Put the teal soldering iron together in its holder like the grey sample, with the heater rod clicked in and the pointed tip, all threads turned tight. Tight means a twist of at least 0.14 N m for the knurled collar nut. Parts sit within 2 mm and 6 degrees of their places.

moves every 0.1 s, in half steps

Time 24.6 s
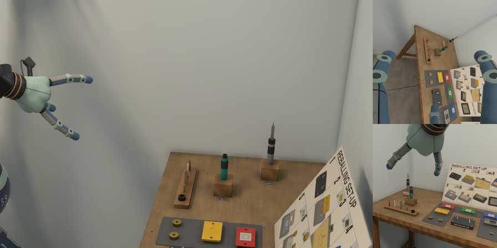C524 R428632569564553555575472440142t500418647i571541647m429541647e359562608

hold
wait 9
B504498500
B513492500
B525484500
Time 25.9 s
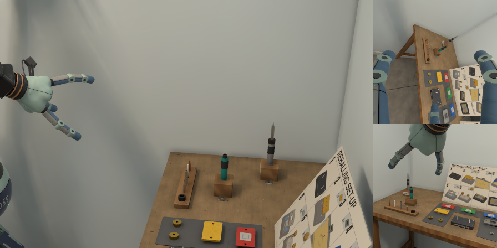C524 R429631568565553555575472440142t500418647i571541647m429541647e361562606

B536477500
B544472499
B549469499
B549469500
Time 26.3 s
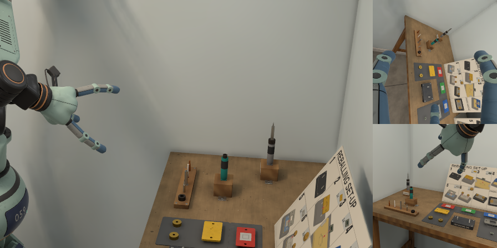C524 R449632551565553555574472439142t500418647i571541647m429541647e377562592

B546472500
B540475500
B530481500
B519488500
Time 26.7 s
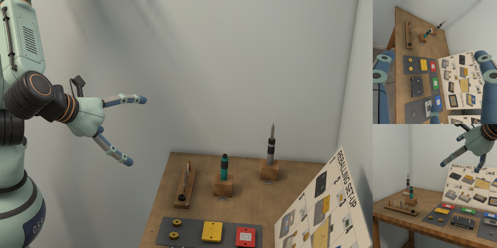C524 R464632538564553555575473439142t500418647i571541647m429541647e393562578

hold
hold
hold
hold
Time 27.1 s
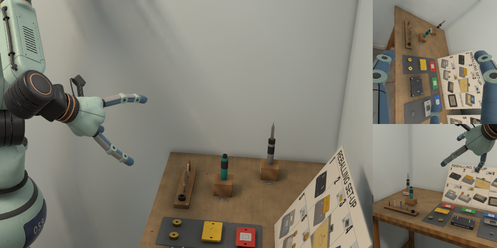C524 R464632539565553555575472440142t500418647i571541647m429541647e395562577

hold
hold
hold
R501502502t500501500i499500500m501500500
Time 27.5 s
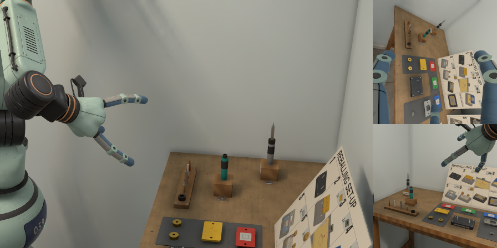C524 R464632538565553555575472439142t500418647i571541647m429541647e395562577

R505514509498496505500t500512500i490494500m510494500
R508530520497492513500
R511544530494488519500t500511500i491495500m509495500
R513556538491484522500t500507499i491495499m509495499
